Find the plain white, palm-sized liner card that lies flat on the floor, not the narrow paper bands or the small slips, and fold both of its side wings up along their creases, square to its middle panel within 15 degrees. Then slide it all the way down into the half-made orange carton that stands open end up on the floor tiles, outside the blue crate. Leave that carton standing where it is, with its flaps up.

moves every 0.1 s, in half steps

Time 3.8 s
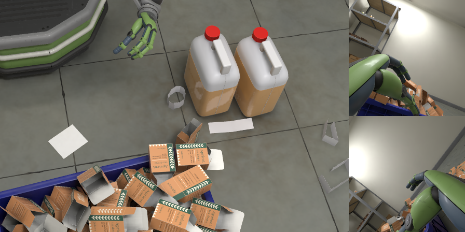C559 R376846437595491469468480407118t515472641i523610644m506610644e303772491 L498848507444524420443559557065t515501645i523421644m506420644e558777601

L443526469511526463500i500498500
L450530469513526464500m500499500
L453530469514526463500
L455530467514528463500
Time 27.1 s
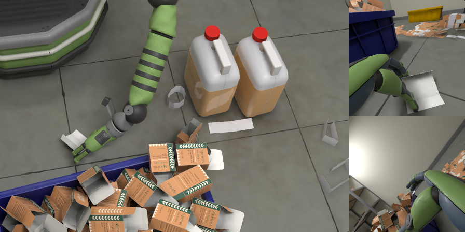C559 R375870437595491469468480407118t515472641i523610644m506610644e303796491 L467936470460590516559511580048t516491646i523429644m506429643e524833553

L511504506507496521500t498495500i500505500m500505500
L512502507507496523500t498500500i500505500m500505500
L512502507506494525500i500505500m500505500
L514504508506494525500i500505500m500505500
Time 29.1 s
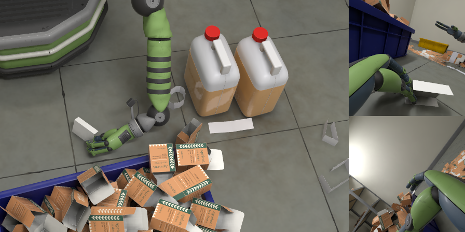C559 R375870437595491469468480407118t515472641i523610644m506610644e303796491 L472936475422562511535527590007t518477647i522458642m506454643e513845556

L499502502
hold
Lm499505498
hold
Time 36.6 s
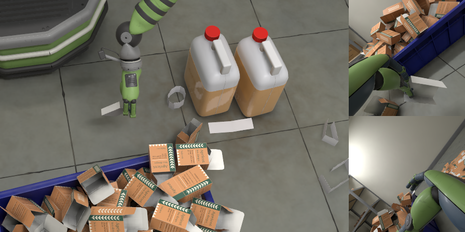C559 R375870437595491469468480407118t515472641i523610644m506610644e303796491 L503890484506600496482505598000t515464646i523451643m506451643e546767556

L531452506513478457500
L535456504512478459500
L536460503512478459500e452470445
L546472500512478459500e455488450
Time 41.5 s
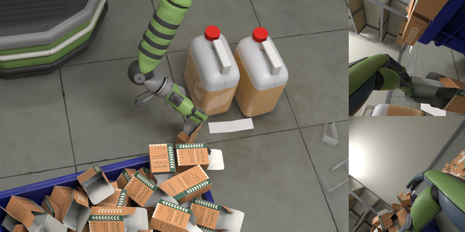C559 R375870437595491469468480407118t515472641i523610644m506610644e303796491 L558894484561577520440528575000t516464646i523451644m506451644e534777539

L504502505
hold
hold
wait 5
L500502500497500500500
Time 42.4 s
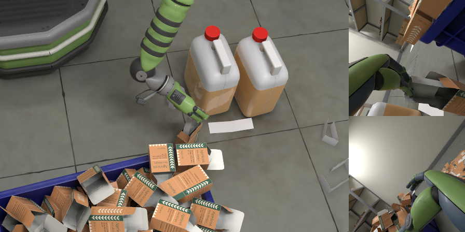C559 R375870437595491469468480407118t515472641i523610644m506610644e303796491 L559895485559579517439530573000t516464646i523451644m506451644e536777541

L499508502496502499500
L496516502492502497500
L493524502492502494500
L490530503491500493500
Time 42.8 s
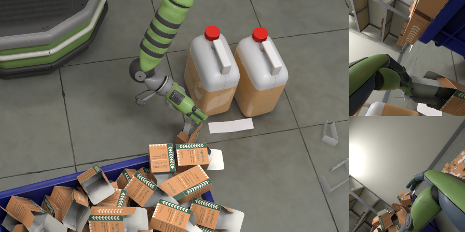C559 R375870437595491469468480407118t515472641i523610644m506610644e303796491 L558897484560579514440533573000t516464646i523451644m506451644e535780540

L490532503490500490500
L492532501490500487500
L492530501490500487500
L490530500491500485500
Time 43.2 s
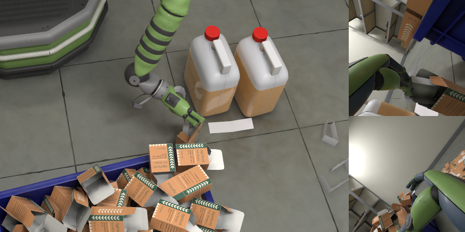C559 R375870437595491469468480407118t515472641i523610644m506610644e303796491 L557903484565576509442541571000t516464646i523451644m506451644e533787538

L490530500491500485500
L490532500493500487500
L490532500493500487500
L492532501494500488500e479554494
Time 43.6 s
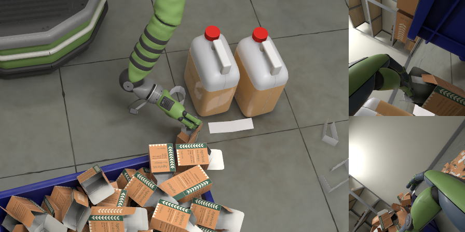C559 R375870437595491469468480407118t515472641i523610644m506610644e303796491 L556907484570571506445548569000t516464646i523451644m506451644e529796536

L493530499497500488500e480552497
L494524498499498492500e482542497
L494520498499498494500
hold
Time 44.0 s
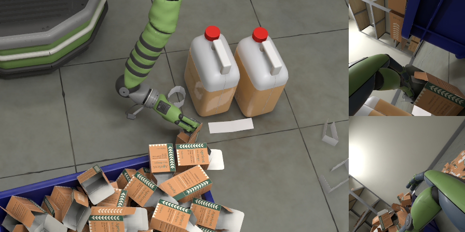C559 R375870437595491469468480407118t515472641i523610644m506610644e303796491 L555913484574567506448552568000t516464646i523451644m506451644e526803535

L500504500
hold
hold
Lt501496500i499503499m500502499
L500498500t500499500i500501500m500501500
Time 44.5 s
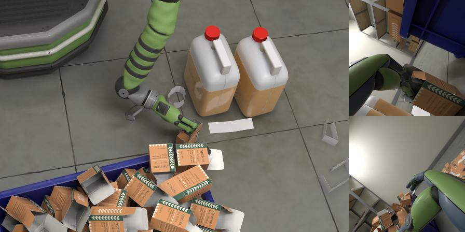C559 R375870437595491469468480407118t515472641i523610644m506610644e303796491 L555913484575566506448553567000t516464646i523451644m506451644e525804535

L500496500t500501500i500499500m500499500
Lt500501500i500498500m500498500
Lt500502500i500498499m500497499
Lt500503500i500497499m500497499
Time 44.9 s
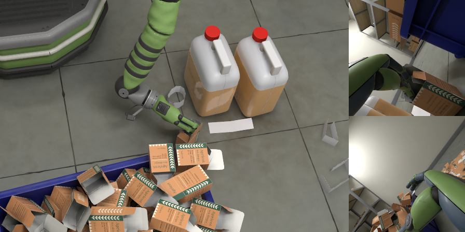C559 R375870437595491469468480407118t515472641i523610644m506610644e303796491 L555913484575566506448553567002t516466646i523449644m506449644e526804535

Lt500508501i500495500m500495500
Li500497500m500497500
Lt499504500
Lt499501500
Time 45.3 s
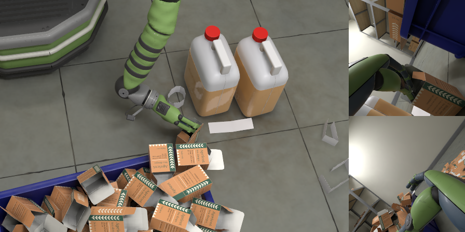C559 R375870437595491469468480407118t515472641i523610644m506610644e303796491 L555913484575566506448553567012t516472647i523445644m506445643e526804535

hold
L499496502
L499494502
L498494503
L497490500
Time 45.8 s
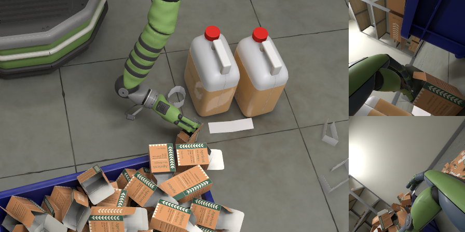C559 R375870437595491469468480407118t515472641i523610644m506610644e303796491 L555913484575566506448553567012t515473646i523445643m506445643e526804535

L496482499
L492468497
L488452499
L480438502
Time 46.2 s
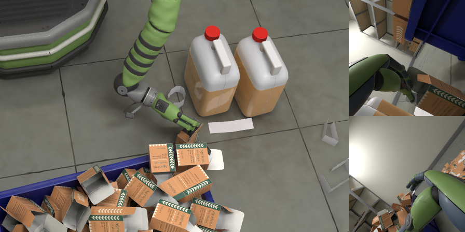C559 R375870437595491469468480407118t515472641i523610644m506610644e303796491 L553908484575566506448553567012t515473646i523445643m507445643e526800534

L473424509
L467424513
L471432515e512448501
L477454510e509468505
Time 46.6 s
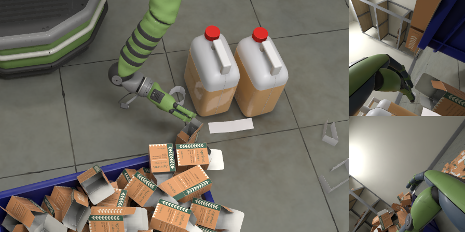C559 R375870437595491469468480407118t515472641i523610644m506610644e303796491 L549896485575566505448553567012t515473646i523445643m507445643e528789534

L489474507e506486505
Le502498501
L500498500501500498500
hold
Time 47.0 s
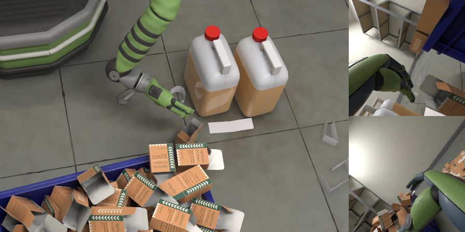C559 R375870437595491469468480407118t515472641i523610644m506610644e303796491 L547893486575566506448553567012t515473646i523445643m507445643e529787534

hold
L491492505t500507500i500494500m500494500
L477484513t500512500i500488500m500488500
L456472521t500517499i500484500m500484500
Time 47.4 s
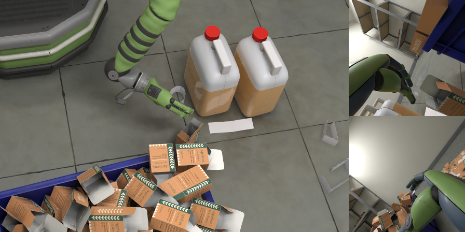C559 R375870437595491469468480407118t515472641i523610644m506610644e303796491 L547893486575566506448553568019t515476647i523442643m507442643e529787534

L438462528t500516499i500484500m500484500
L423454534
L415450538e476468476
L415450541e460460464
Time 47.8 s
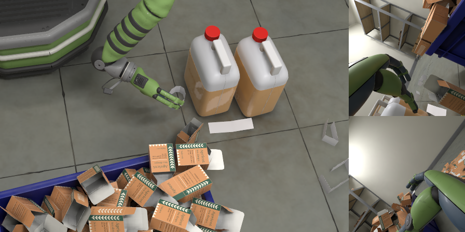C559 R375870437595491469468480407118t515472641i523610644m506610644e303796491 L536887491575566505449553568054t515493646i523424643m507424643e527783532

Re500498500 L421452537e443452453
L438462531t500501500e442452455
L456474521e447458461
L476484512e466474476
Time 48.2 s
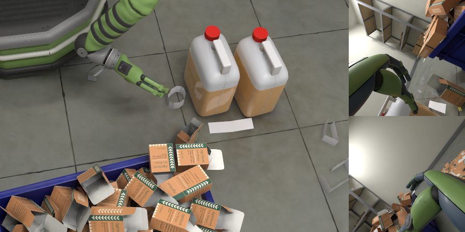C559 R375870437595491469468480407118t515472641i523610644m506610644e303796491 L523879497575566505449553568056t515495646i523423643m507423643e518775525

Le480488487
hold
hold
hold
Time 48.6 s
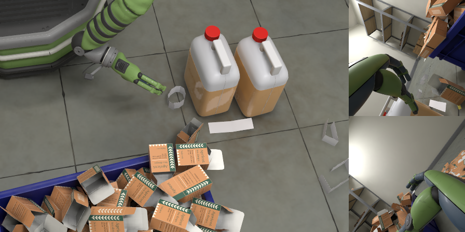C559 R375870437595491469468480407118t515472641i523610644m506610644e303796491 L521878498575566506449553568057t515495646i523423643m507423643e515773523

hold
hold
hold
hold
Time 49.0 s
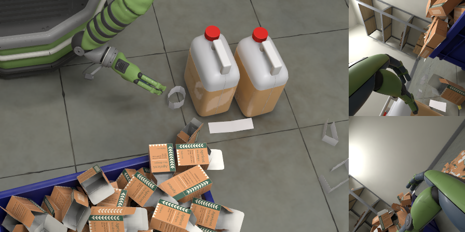C559 R375870437595491469468480407118t515472641i523610644m506610644e303796491 L521878498575566506448553568057t515495646i523423643m507423643e515773523

hold
hold
hold
hold
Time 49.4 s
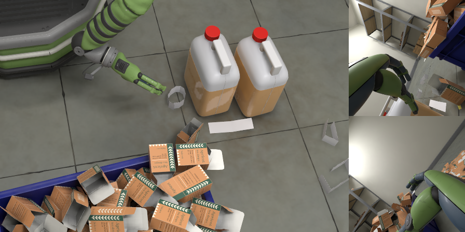C559 R375870437595491469468480407118t515472641i523610644m506610644e303796491 L521878498575566506448553568057t515495646i523423643m507423643e515773523

done
